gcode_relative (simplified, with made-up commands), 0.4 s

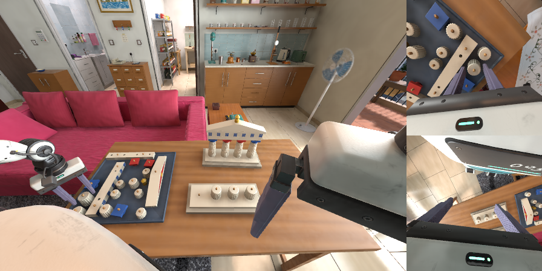R 248 -60 374, 0 0 -100, 1 100 0, 128. L 163 614 58, -1 0 -100, -97 23 1, 53. Base. Camera 146 42 593, 69 38 -61, 48 -88 0

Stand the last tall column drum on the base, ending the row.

T2 G91 G1 X0.3 Y-0.3 Z-7.7 A0.0 B0.0 C0.0 S28.1
